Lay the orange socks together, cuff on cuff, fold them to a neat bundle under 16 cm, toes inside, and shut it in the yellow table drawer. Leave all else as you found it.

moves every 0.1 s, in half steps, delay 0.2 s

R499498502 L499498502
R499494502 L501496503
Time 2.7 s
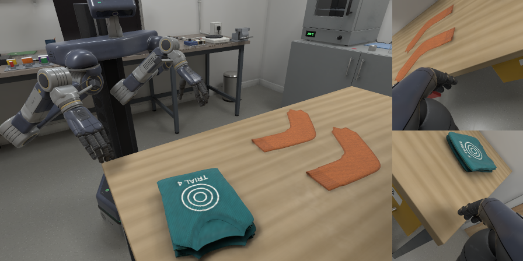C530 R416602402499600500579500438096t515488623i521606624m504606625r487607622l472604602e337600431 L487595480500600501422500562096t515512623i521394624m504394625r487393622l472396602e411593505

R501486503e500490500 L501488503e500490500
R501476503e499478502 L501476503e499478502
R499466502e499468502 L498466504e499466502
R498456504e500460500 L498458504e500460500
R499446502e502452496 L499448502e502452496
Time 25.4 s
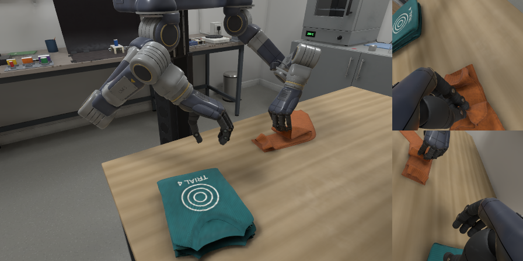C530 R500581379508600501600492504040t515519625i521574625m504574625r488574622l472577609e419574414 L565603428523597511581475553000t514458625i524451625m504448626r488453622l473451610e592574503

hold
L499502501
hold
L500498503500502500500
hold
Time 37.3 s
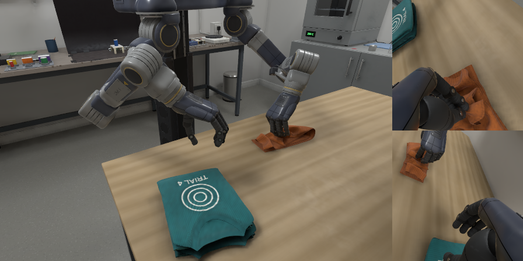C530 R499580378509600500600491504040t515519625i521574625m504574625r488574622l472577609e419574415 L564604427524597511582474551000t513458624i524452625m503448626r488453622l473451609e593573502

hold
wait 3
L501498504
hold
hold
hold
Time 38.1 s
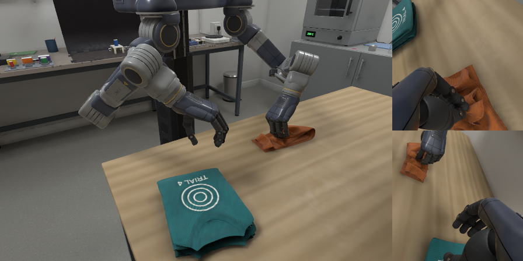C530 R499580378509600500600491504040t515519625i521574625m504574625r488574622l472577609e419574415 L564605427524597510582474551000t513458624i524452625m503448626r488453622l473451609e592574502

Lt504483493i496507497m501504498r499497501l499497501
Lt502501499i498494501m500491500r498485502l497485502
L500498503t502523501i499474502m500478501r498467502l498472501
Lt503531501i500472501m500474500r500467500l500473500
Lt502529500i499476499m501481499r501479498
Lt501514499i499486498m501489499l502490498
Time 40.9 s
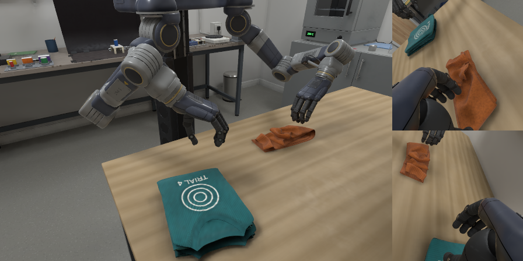C530 R499580378509600500600491504040t515519625i521574625m504574625r488574622l472577609e419574415 L589597441500600499585500553056t515489624i521418626m504418625r487417622l472416609e595575519

hold
L504510496
L509524489501500501500
L507540487
L503550492
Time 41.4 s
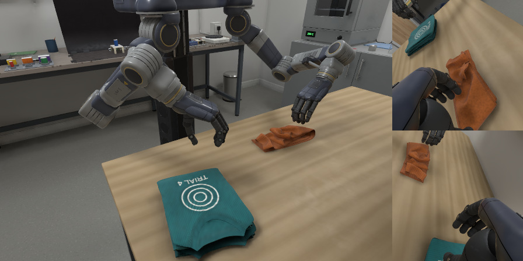C530 R499580378509600500600491504040t515519625i521574625m504574625r488574622l472577609e419574415 L589597440501600499585500553056t515489624i521418626m504418625r487417622l472416609e595575519

L501546499
L500536503
L500522503
L499512501
L499506501
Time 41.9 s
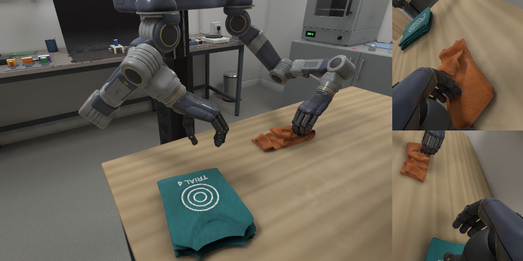C530 R499580378509600500600491504040t515519625i521574625m504574625r488574622l472577609e419574415 L590610438499600500585500553056t515489624i521418626m504418625r487417622l472416609e592578518

hold
hold
Lm499499500
L500504503
hold
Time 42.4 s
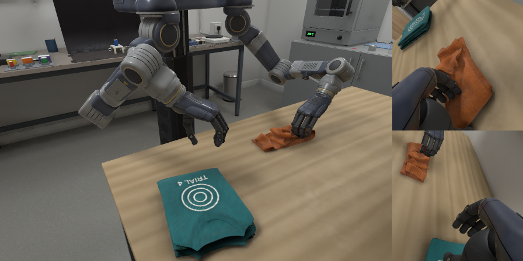C530 R499580378509600500600491504040t515519625i521574625m504574625r488574622l472577609e419574415 L590610438499600500585501553055t515489624i521418626m504418625r487417622l472416609e591579518

Lm500499501
Lt500495500i500504500m500503501r501504500l500504500
Li500505500m500504501r501505500l500505500
Lt500495500m500505500r500505500l500505500
Lt500496500i500505500m500505500r500505500l500505500
Lt500496500i500505500m500505500r500505500l500505500
Lt500496500i500506500m500505500r500506500l500505500
L503506503t500496500i500506500m500505500r500506500l500505500
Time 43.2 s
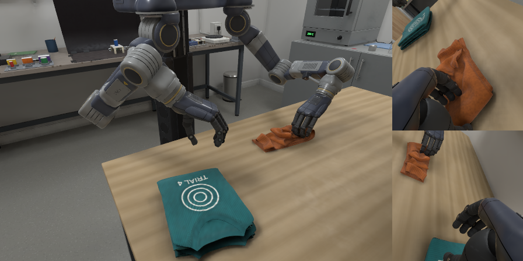C530 R499580378509600500600491504040t515519625i521574625m504574625r488574622l472577609e419574415 L590610438499600499585501553046t515483624i521422626m504423625r487424622l472423609e591579518

Lt500496500i500506500m500505500r500506500l500505500
Lt500496500i500506500m500505500r500506500l500505500
L501504504t500496500i500506500m500505500r500506500l500505500
Lt500496500i500507500m500505500r500506500l500505500
Lt500496500i500507499m500505500r500506500l500505500
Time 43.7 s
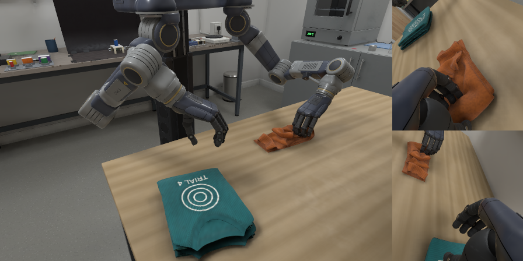C530 R499580378509600500600491504040t515519625i521574625m504574625r488574622l472577609e419574415 L590610438499600499585501553034t515478624i521428626m504429625r488433622l472430609e591579518

L501506504t500495500i500507499m500505500r500506500l500505500
Lt500495500i500507499m500505500r500506500l500505500
Lt500495500i500505500m500505500r500506499l500505500
Lt500495500i500505500m500504500r500506499l500505500
Lt500495500i500505500m500504500r500506500l500505500
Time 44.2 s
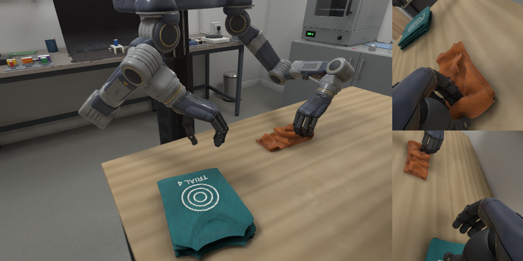C530 R499580378509600500600491504040t515519625i521574625m504574625r488574622l472577609e419574415 L590610438499600499585501553022t515472625i521435625m504435625r488441622l472437609e591579518

Lt500494500i500506500m500504500r500505500l500505500
Lt500494499i500507499m500504500r500505500l501505500
Lt500493499i500502499m500505500r500505500l501506500
Lt500492499m500505500l500506500
Lt500498500m500505500l500504500
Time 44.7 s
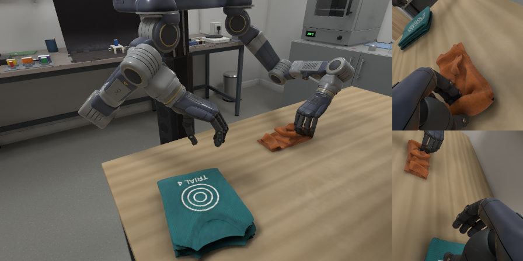C530 R499580378509600500600491504040t515519625i521574625m504574625r488574622l472577609e419574415 L590610438499600499585501553012t515467625i521440626m504441625r487450622l472446609e591579518

L501504504t501494498i500503499m500502499r500496499l500498500
Lt501486495i500508498m500504498l500495500
Lt502478492i500511497m500505497l500496500
Lt502477491i499512496m500507497
L501506504t502478492
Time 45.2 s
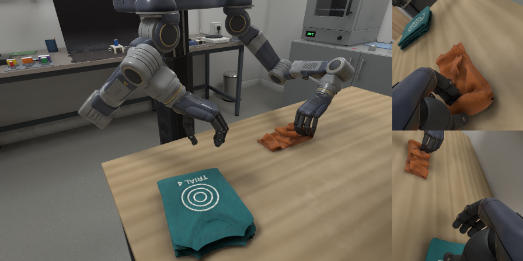C530 R499580378509600500600491504040t515519625i521574625m504574625r488574622l472577609e419574415 L590610438499600500585501553009t515466625i521440625m504442626r487449622l472448609e592579518

hold
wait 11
L499494501
L494484500501500499500
L484468496503502497500
L476452493503502494500
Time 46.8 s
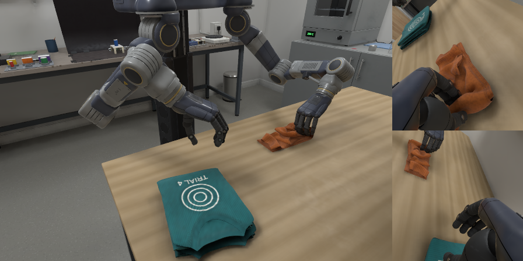C530 R499580378509600500600491504040t515519625i521574625m504574625r488574622l472577609e419574415 L590609438500600500585500553006t514462624i520441625m504442625r487447622l472446609e592578518

L463446488503504492500
L455448485506508489500
L446452480507510487500
L439462478509512486500
L434478475510514482500
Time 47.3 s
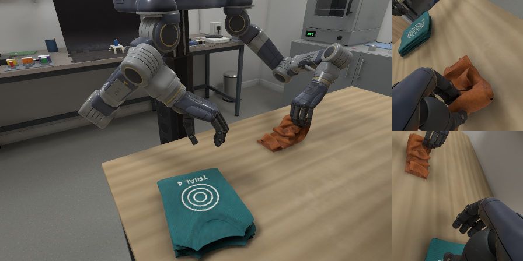C530 R499580378509600500600491504040t515519625i521574625m504574625r488574622l472577609e419574415 L583598435506600503587493549006t515462624i520441625m504442625r487447622l472446609e595574513

L431492475512514480500e502468439
L430506474510514482500
L431518475510514482500
L435524477509512483500
L444526480507510487500
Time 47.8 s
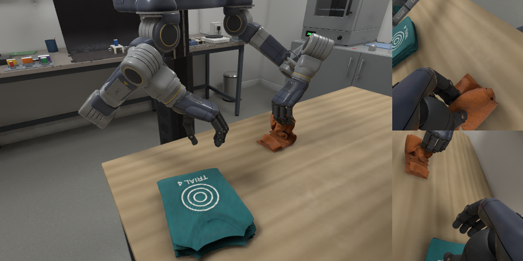C530 R499580378509600500600491504040t515519625i521574625m504574625r488574622l472577609e419574415 L564594427525596511589472535005t515462624i520441625m504442625r487447622l472446609e594566493

L459528487504508493500
L473528493501504496500
L484522498500502497500
L492514500
L497506500
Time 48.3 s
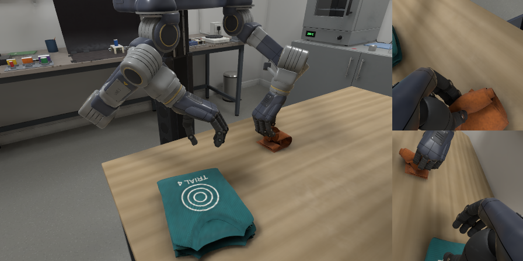C530 R499580378509600500600491504040t515519625i521574625m504574625r488574622l472577609e419574415 L553601423535592515589462527005t515462624i520441625m504443625r487447622l472446609e589566485

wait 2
Lt502481493m501506498l500499500
Lt501492497i500502499m500498499r500493501l499492501
L500498503t500513501i501487501m500486501r500484501l498482502
Lt500527500i501476500m500481500r500474500l500473500
Lt500530500i501476499m500477499r501480500l500480500
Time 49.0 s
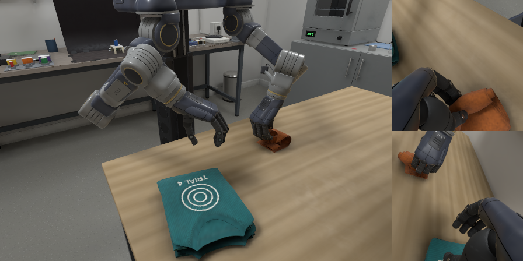C530 R499580378509600500600491504040t515519625i521574625m504574625r488574622l472577609e419574415 L552602422535592514589462527007t515462624i520440625m504440626r487444622l472442610e589566485

Lt500520499i500485499m500485499l501487499
Lt500507500i500495500r500492499l501492499
Lr500494499
Li500501500
hold
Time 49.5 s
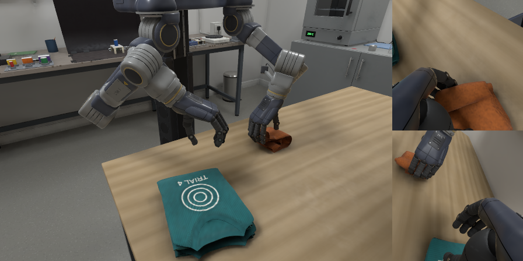C530 R499580378509600500600491504040t515519625i521574625m504574625r488574622l472577609e419574415 L552602422535592514589462527061t515491624i521415625m504416625r488418622l472414610e589566485

L500498503
L500496503
L500492503
L500480503
L500468503
L500458503
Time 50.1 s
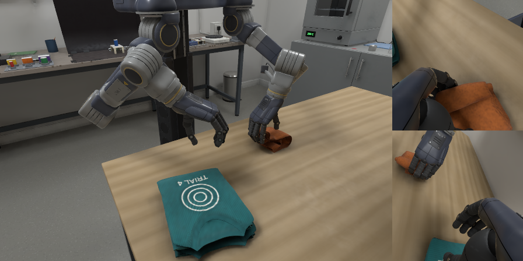C530 R499580378509600500600491504040t515519625i521574625m504574625r488574622l472577609e419574415 L552602422535592514589462527060t515491625i521416625m504416625r488415621l472413610e589566485

L500452503e509474486
L507450507499498501500e513474493
L521456513497494503500
L546468527494488506500
L570480540491480508500e540504567
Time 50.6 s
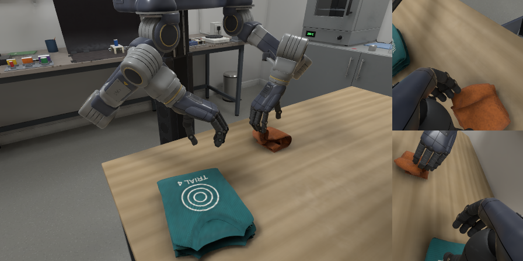C530 R499580378509600500600491504040t515519625i521574625m504574625r488574622l472577609e419574415 L553590423535593514589462527060t515491625i521416625m504416625r488415621l472413610e591560483

L586490548490476510500e547504588
L594494553490474510500e536514597
L596496555489474511500e519524596
L594494553487474510500
L594496553487472510500
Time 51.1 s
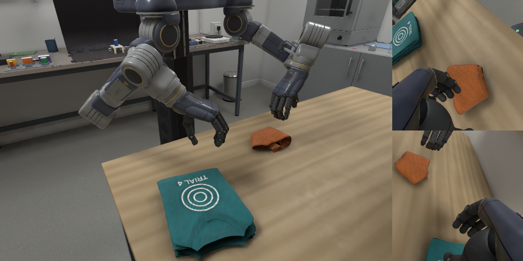C530 R499580378509600500600491504040t515519625i521574625m504574625r488574622l472577609e419574415 L574585434524596511583474549060t515491625i521416625m504416625r488415621l472413610e601564507

L596496555489472511500
L596496555489474511500
L596496555489474511500e492510561
L594496553487474510500e492504555
L596496552489472508500e492502547
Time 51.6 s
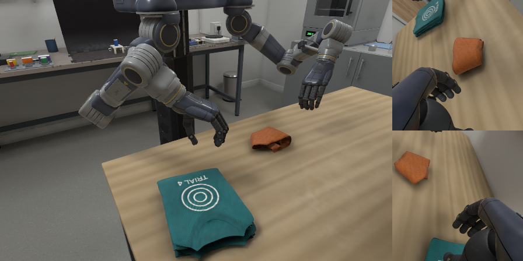C530 R499580378509600500600491504040t515519625i521574625m504574625r488574622l472577609e419574415 L597585447512599505572488569060t515491625i521416625m504416625r488415621l472413610e600569524

L596496555489472511500e494500537
L596496555489474511500e497496531
L594496553487474510500e501492527
L593496555489474508500
L590496552489474508500
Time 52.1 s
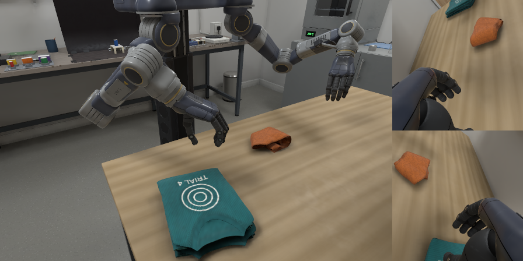C530 R499580378509600500600491504040t515519625i521574625m504574625r488574622l472577609e419574415 L626584462501600494550505586060t515491625i521416625m504416625r488415621l472413610e598569538

L583496548489476508500
L562496537493482507500
L539496523496488504500
L517498512
hold
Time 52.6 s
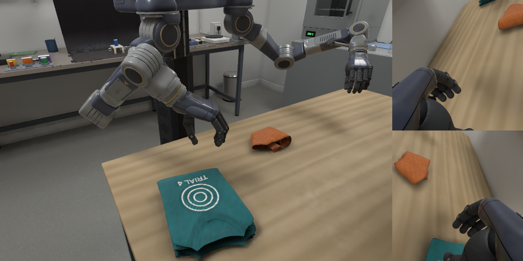C530 R499580379509600500600491504040t515519625i521574625m504574625r488574622l472577609e419574415 L646583473495599484531517594060t515491625i521416625m504416625r488415621l472413610e600566540

hold
hold
hold
hold
L497500500
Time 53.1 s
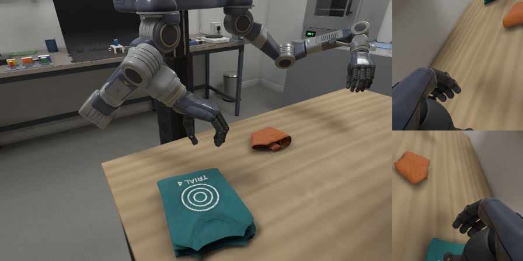C530 R499580378509600500600491504040t515519625i521574625m504574625r488574622l472577609e419574415 L648583475495598483529517594060t515491625i521416625m504416625r488415621l472413610e600565541

L496500499
hold
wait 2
B499501498
B495502491
B489504480
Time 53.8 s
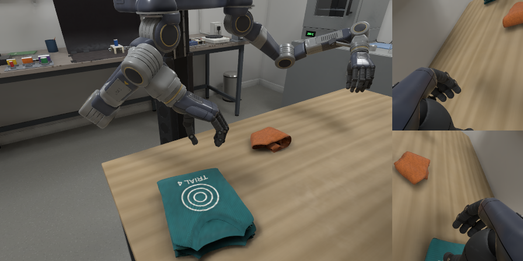C530 R499580379509600500600491504040t515519625i521574625m504574625r488574622l472577609e419574415 L648583474495598483529517594060t515491625i521416625m504416625r488415621l472413610e600566540

B484507469
B479509460
B474511451
B470514443
B467516436
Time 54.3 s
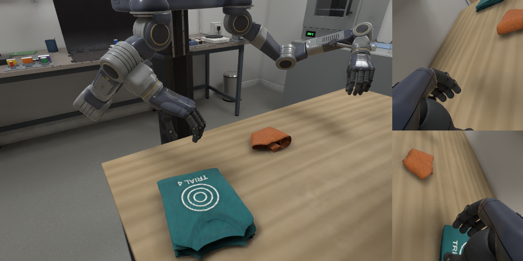C530 R479580388509600499599491491040t515519625i521574625m504574625r488574622l472577609e405574434 L639583464493598484541517590060t515491625i521416625m504416625r488415621l472413610e600566536

B464517430
B462518425
B461520423
B460520421
B459520421
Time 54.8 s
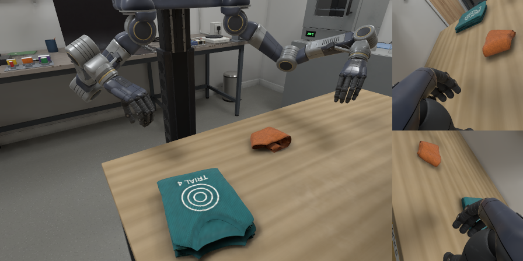C530 R447580412509600497594491468040t515519625i521574625m504574625r488574622l472577609e388574469 L621583448489598486561517577060t515491625i521416625m504416625r488415621l472413610e600566528

B460519422
B462518425
B464517429
B466516435
B469514442
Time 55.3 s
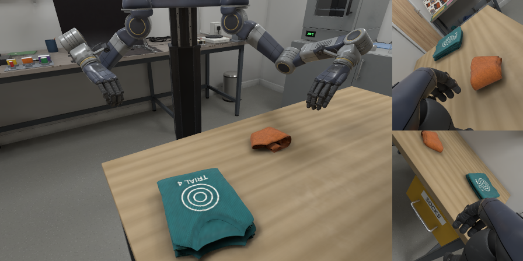C530 R417580450507600495581491442040t515519625i521574625m504574625r488574622l472577609e377574523 L593583434486598490581517556060t515491625i521416625m504416625r488415621l472413610e597566517

B474512449
B478510458
B483508467
B488505477
B494502488
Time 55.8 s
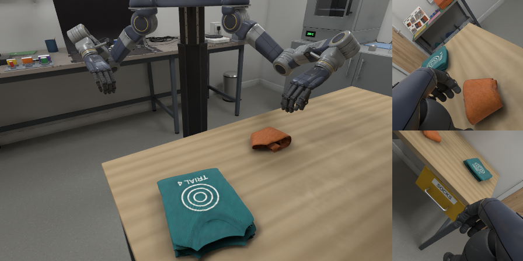C530 R403580482506600493567491427040t515519625i521574625m504574625r488574622l472577609e379574566 L573583430484598493591517539060t515491625i521416625m504416625r488415621l472413610e592566509

hold
hold
hold
hold
hold
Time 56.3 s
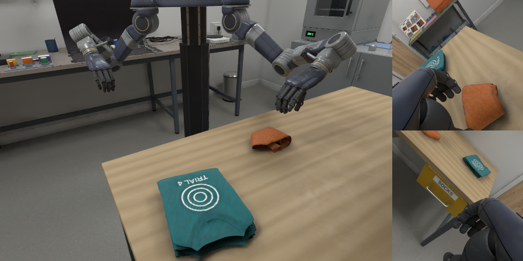C530 R402580485506600493566491425040t515519625i521574625m504574625r488574622l472577609e380574570 L570583430484598494591517537060t515491625i521416625m504416625r488415621l472413610e592566509

R510506497498502498500t500503500r500497500l500497500 L498498502
R521518488494502497500t501510499i500496500m500498500 L496500500
R536532477489504493500t500503500i500499500m500499500 L494502501498498502500
R551542469485506489500t501509498i500495499m500497499 L492504503498496504500
R561550464483508488500t500497500i500499500m500498500 L490504503498496504500
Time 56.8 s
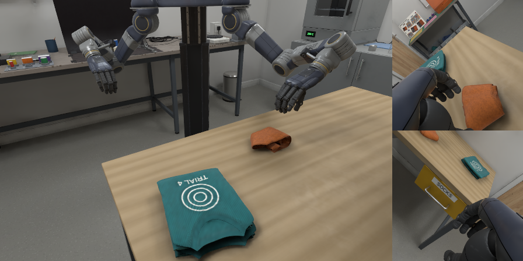C530 R407584482509599489564486425032t515525624i521572625m504573625r488572622l472574609e385579570 L570583430483598493591518537060t515491625i521416625m504416625r488415621l472413610e591566509

R565554462481508488500e587558504 L490504503498496502500
R567556460481508488500e597554505 L490504501498496502500
R563552460481508488500e612554498 L490504501498496502500
R545536470485506491500e642554469 L492502501498498502500
R530522481489504495500e658544445 L494500503
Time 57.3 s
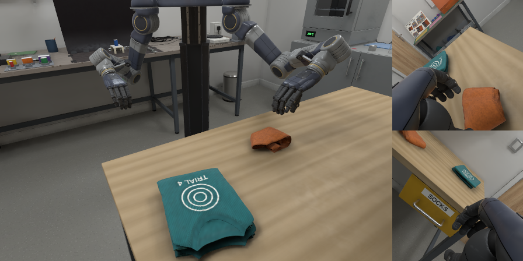C530 R424599470519594472556466424033t515523624i521571625m504571625r488572622l472574609e410594570 L567585430481598491589521540060t515491625i521416625m504416625r488415621l472413610e590569511

R523518490493502495500e641522445 L496500502500500502500
R521518492495502494500e610506454 L496500502500498502500
R521518490496502496500e589496464
R521518490496502496500e570492475 L494500503
R531524483491504495500e571486485 L492500503498498502500
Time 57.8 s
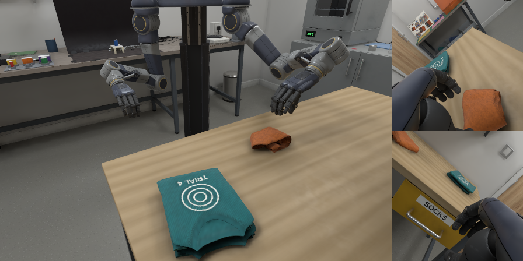C530 R431604466522591465552458425034t515523624i521571625m504571625r488572622l472574609e440600559 L566585430479597491588523541060t515491625i521416625m504416625r488415621l472413610e590570511

R550542471485506489500e576482501 L490502503
R565556464483508488500e566482518 L490504501498496502500
R565560462483508488500e554480517 L488506501498496502500
R558560458485506489500e537484505 L490510503498496502500
R550564455489506493500e502498504 L490518503498498502500
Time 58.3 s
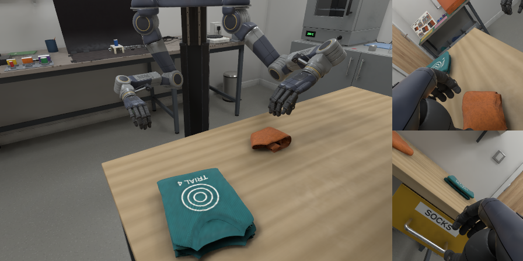C530 R444614458528584453544446429034t515522624i521571625m504571625r488572622l472574609e461596557 L564586429478597489587524543060t515491625i521416625m504416625r488415621l472413610e589572512

R540566452494504497500e469514507 L494526501
R532566453496502498500e436522506 L496532502
R521556462e416524508 L496530502
R512540475e414520508 L498520502
R505522487e434512506 L498510502
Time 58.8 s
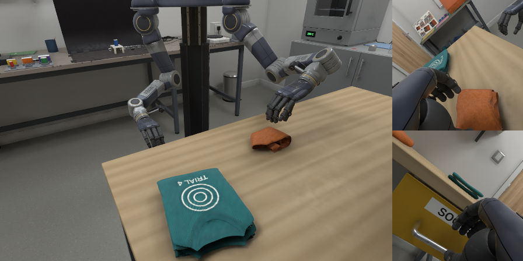C530 R456632445530579447539439431034t515522624i521571625m504571625r488572622l472574609e458597558 L563593430477597488586526544060t515491625i521416625m504416625r488415621l472413610e586576514

R500508498e468504503
hold
hold
R498498502
hold
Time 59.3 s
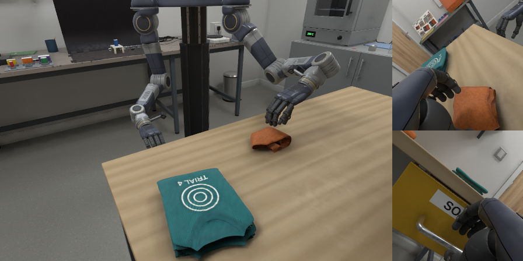C530 R457636442530579446539438432034t515522624i521571625m504571625r488572622l472574609e445600560 L563595429477597488586526544060t515491625i521416625m504416625r488415621l472413610e586577515

hold
hold
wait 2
Re484502503
Re476502506
Re476502504
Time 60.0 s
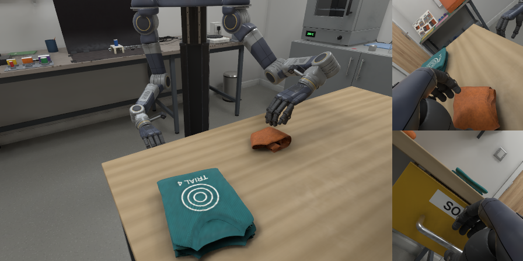C530 R457636442530579446539438432034t515522624i521571625m504571625r488572622l472574609e445600560 L563595429477597488586526544060t515491625i521416625m504416625r488415621l472413610e586577515

R500502500 L496502502
R502508496 L496510502
R505518489e419500492 L498522500500498500500
R507526485e418496480 L498534500
R509526485502500498500 L496538500
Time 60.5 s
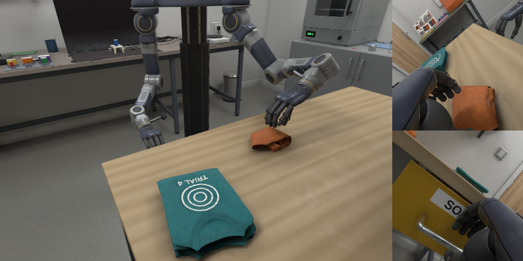C530 R458638440530579446539438432034t515522624i521571625m504571625r488572622l472574609e431600560 L563598429477597488586526544060t515491625i521416625m504416625r488415621l472413610e585578515

R505524486 L496536500
R505516489500502500500 L498528502
R504508496 L500522502500498500500
R500502500 L500514502
L500508502
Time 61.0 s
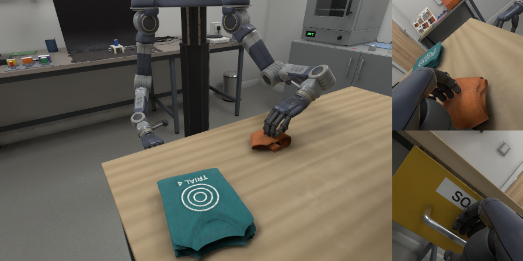C530 R460644436530579447538439431034t515522624i521571625m504571625r488572622l472574609e422599554 L562606429477597488586526545060t515491625i521416625m504416625r488415621l472413610e583580517

hold
L498500502
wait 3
Rt500502500i500498500m500498500r500497500l500497500 Lt500498499i500503500m500502500r500503500l500501500
Rt500504500i500496500m500495500r500495500l500494500 Lt500496499i500506500m500505500r500505500l500504500
Ri500496500r500495500 Lt500495500r500505500
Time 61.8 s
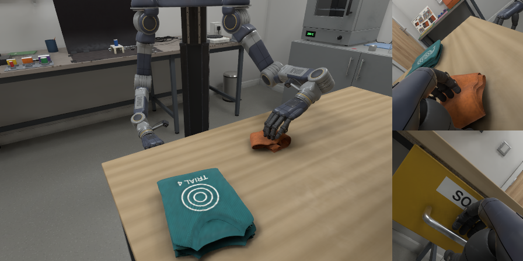C530 R460644436530579447538439431034t515522624i521571625m504571625r488571622l472574609e422599554 L562608429477597488585526545060t515491625i521416625m504416625r488415621l472413610e582581517

Rt500504500i500496500m500495500r500494500l500495500 Lt500495500i500505500m500505500r500505500l500503499
Rt500503500i500495500m500495500r500494500l500495500 Lt500495500i500505500m500505500r500505500l500503499
Rt500503500m500495500r500494500l501495500 Li500505500m500505500r500505500l500504500
Rt500503500i500495500m500495500r500494500l501495500 Lt499496500i500504500m500505500r500505500l500506500
Rt500504500i500495500m500495500r500494500l500495500 Lt499496500i500505500m500505500r500505500l500506500
